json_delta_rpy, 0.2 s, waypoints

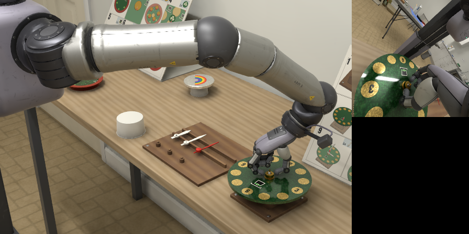R 426 -357 62, 0 0 -100, -79 61 0, 12, tips 14 22 91, 15 56 92, 5 36 62, -8 34 55. Base. Camera -325 -1058 747, 52 72 -47, 80 -60 -4

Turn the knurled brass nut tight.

{"arm": {"position": {"x": -0.8, "y": 0.2, "z": -2.0}, "rotation": {"roll": -0.1, "pitch": -0.1, "yaw": 5.0}, "grip": 0.08, "thumb": {"thumb_x": 1.0, "thumb_y": 4.0, "thumb_z": 0.0}, "index": {"index_x": 1.0, "index_y": -5.0, "index_z": 0.0}, "middle": {"middle_x": 0.0, "middle_y": 0.0, "middle_z": 0.1}, "ring": {"ring_x": 0.0, "ring_y": 0.0, "ring_z": 0.1}}, "base": {"forward": 0.0, "left": 0.2, "turn_left": 0.0}}
